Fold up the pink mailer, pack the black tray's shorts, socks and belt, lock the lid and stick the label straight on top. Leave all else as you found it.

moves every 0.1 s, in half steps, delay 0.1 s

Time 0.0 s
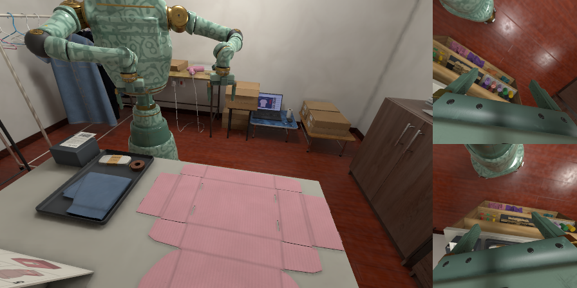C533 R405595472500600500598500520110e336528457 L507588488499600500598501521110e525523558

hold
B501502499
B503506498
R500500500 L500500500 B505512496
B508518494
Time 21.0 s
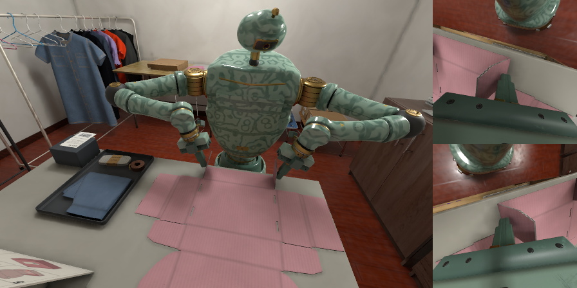C533 R492624401533594494593467482000e408567433 L558623388468594506593533483000e648566388

R529518496503500520500 L472518503496500478500
R523520498503500515500 L476522505497500485500
R517522500503500510500 L484522505498500491500
R510518500 L492518503499500496500
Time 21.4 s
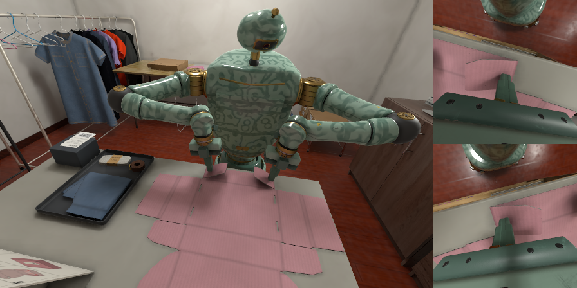C533 R497628400516599497597484482000e418565417 L553627388484599502597516482000e633564377

R503514500 L497514502
R501508502 L498508501
R498504501 L501504502
R488486504 L510486500
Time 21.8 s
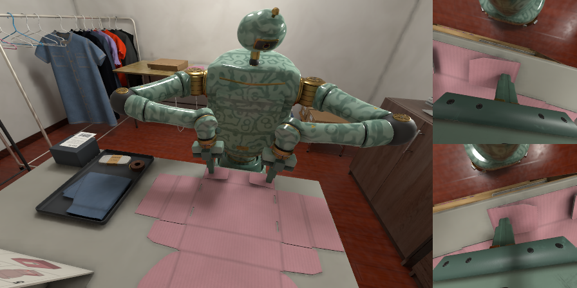C533 R498630399514599497597486482000e420566415 L552629389487599502597513482000e630565376

R472466506 L525466497
R453456510500500507500 L545456494500500493500
R438462511501500514500 L564462490498500487500
R419476498502500513500 L579476472498500487500
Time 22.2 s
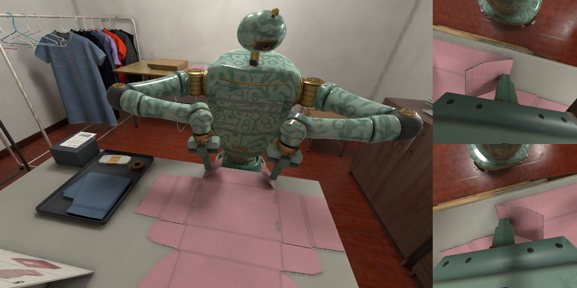C533 R493624400512599498598487482000e416561420 L557624388488599502598512482000e635561379

R407490482502500509500 L583488454498500491500
R409496458502500506500 L571496431501500494500
R424498434502500506500 L550498413501500494500
R441500417502500506500 L529500401499500496500
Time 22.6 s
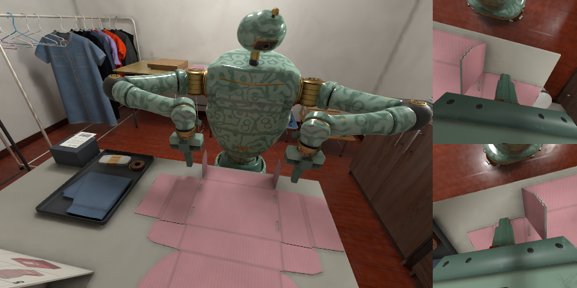C533 R475621397506600499598494482000e408558432 L572621378495600501598505482000e647558387

R454502407 L514500398498500494500
R460502402499500506500 L506502396
R464502400499500506500 L503502396499500496500
R464500400 L505502395498500497500
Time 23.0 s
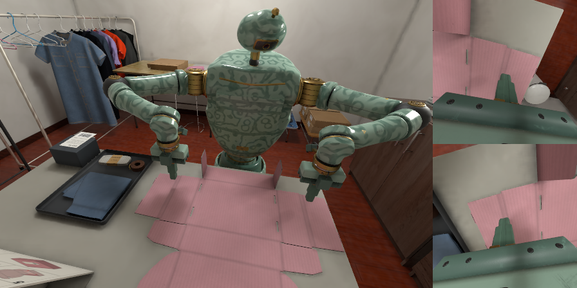C533 R464621378503600500598498482000e411559428 L576621357498600501598502482000e644558384

R464500400500500503500 L503500393
R465504402 L502502394
R465510402 L503508396499500498500
R472524404 L498522400
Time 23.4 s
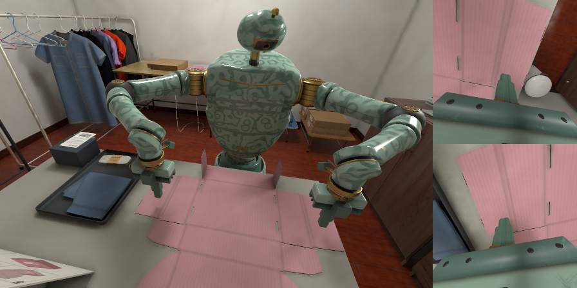C533 R456622358501600501598499482000e417560418 L576621334499600501598501482000e634560378

R478536412 L492536412
R489540441 L492540442
R498534474 L495534474
R501522494 L498522494
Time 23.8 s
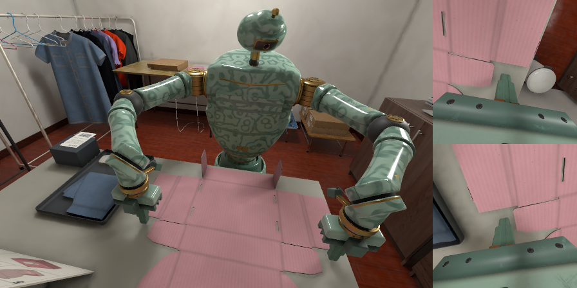C533 R450629341501600502598499482000e428565408 L575628317500600501598500482000e621565372

R502514499 L498514501
L498508501497500500500
hold
hold
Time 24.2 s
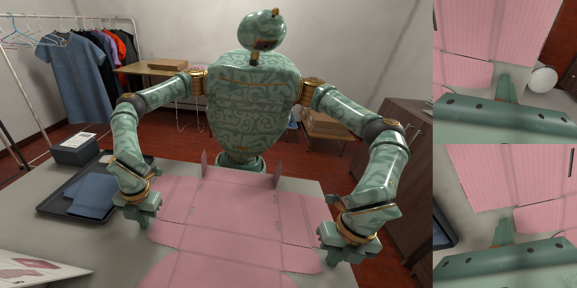C533 R450632340500600500598500482000e429567408 L575631316500600500598500482000e620567372

L480502500
L460502500
R501504494 L450502502
R500504490 L456500505
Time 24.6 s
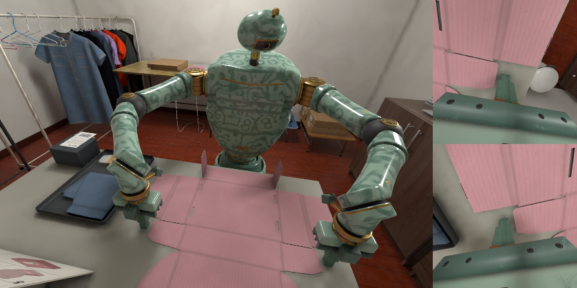C533 R450632340500600500598500482000e429567408 L571631316500600499598500482000e617567372

R500502490 L472500503
R502500496 L484498502
R506494498 L488492501
R507488500 L490486503
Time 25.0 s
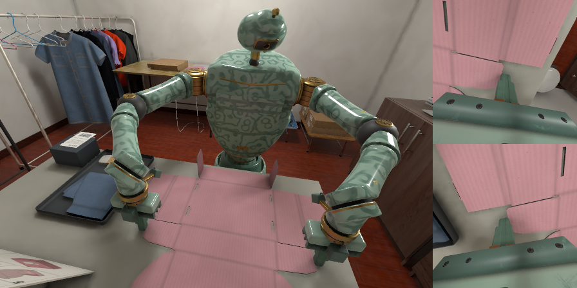C533 R450632339499600501598501482000e430567407 L566631316501600499598499482000e614567371

R512474499 L491472504
R514462499 L488462504
R519454499 L482454506
R523452498 L478452507
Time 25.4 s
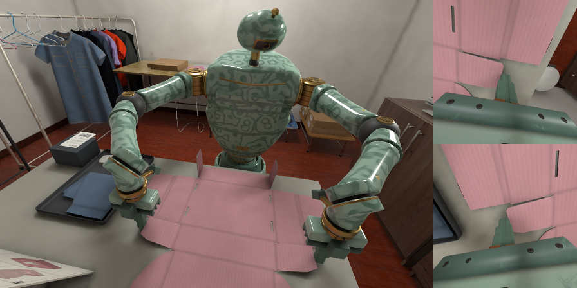C533 R450627338499600501598501481000e429565407 L566626316501600499598498482000e614564370

R530454497 L472454506
R530464497499500496500 L474464505501500504500
R507496500497500485500 L494494502502500516500
R482530503494498472500 L518528497504500529500
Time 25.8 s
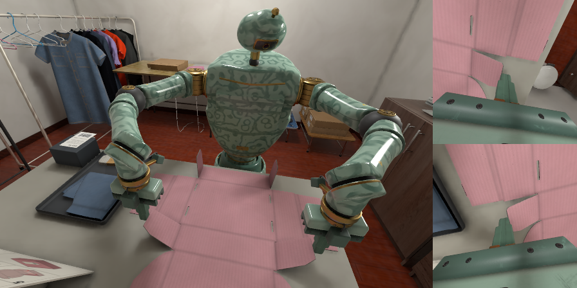C533 R453619338499600500598501481000e430560406 L562618317501600499598499482000e612560370

R474550505494498465500 L529550496506500535500
R478550504493500463500 L525550497506500538500
R488540504493502463500 L514540499504500536500
R500528503494500465500 L501528502505500534500
